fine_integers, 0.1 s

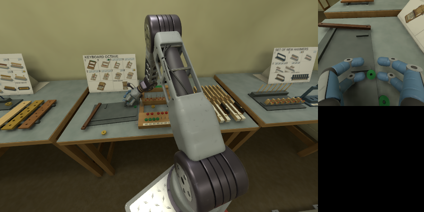R 947 -7 25, 39 70 -60, 87 -49 -1, 27, tips 18 -21 131, 18 21 131, -18 21 130, -18 -21 130. Base. Head -35 43. Camera 289 142 542, 60 -42 -68, -58 -82 0
94693,-676,2458,-21313,-12348,-10593,2660,1842,-2122,13075,1842,2139,13063,-1842,2126,13039,-1842,-2133,13023,0,0,0,-6139,7424

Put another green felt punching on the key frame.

94689,-662,2402,-21317,-12353,-10594,1834,1842,-1572,13075,1842,1689,13063,-1842,1726,13039,-1842,-1735,13026,14,13,-1,-6137,7425
